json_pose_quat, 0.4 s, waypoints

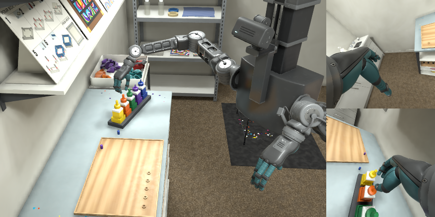R 401 -679 199, 5 1 -100, 98 17 5, 28, tips 15 25 124, 24 69 125, 6 69 125, -10 40 65. L 451 339 378, 1 0 -100, -100 0 -1, 96, tips 15 12 123, 21 -106 124, 4 -106 125, -13 -107 122. Base. Camera 1149 761 1103, -49 -69 -54, -81 58 0
{"right": {"position": [0.401, -0.679, 0.199], "rotation": [0.015, 0.642, 0.766, 0.021], "gripper": 0.028, "thumb": [0.015, 0.025, 0.124], "index": [0.024, 0.069, 0.125], "middle": [0.006, 0.069, 0.125], "ring": [-0.010, 0.040, 0.065]}, "left": {"position": [0.451, 0.339, 0.378], "rotation": [0.002, -0.708, 0.707, -0.002], "gripper": 0.096, "thumb": [0.015, 0.012, 0.123], "index": [0.021, -0.106, 0.124], "middle": [0.004, -0.106, 0.125], "ring": [-0.013, -0.107, 0.122]}, "base": [0.000, 0.000, 0.000]}

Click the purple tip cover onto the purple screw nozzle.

{"right": {"position": [0.516, -0.598, 0.177], "rotation": [0.013, 0.535, 0.845, 0.010], "middle": [0.006, 0.068, 0.126], "ring": [-0.010, 0.040, 0.066]}, "left": {"position": [0.452, 0.339, 0.378]}}
